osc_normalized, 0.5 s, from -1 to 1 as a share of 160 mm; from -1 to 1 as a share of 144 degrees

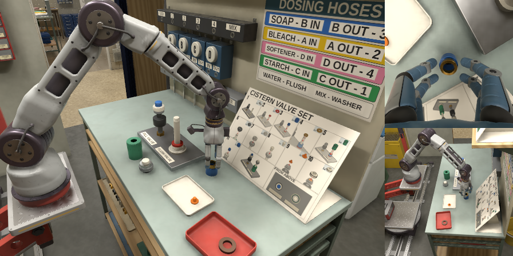R 826 -225 58, 0 0 -100, 58 82 -1, 45, tips 19 -30 147, 18 31 146, -18 31 147, -18 -30 147. Camera 350 -830 621, 47 73 -49, 84 -54 0

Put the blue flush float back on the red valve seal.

[-0.001, -0.002, -0.154, 0.000, 0.000, 0.000, 0.50, 0.000, 0.049, -0.003, 0.000, -0.049, -0.001, 0.000, -0.048, 0.000, 0.000, 0.048, 0.000]
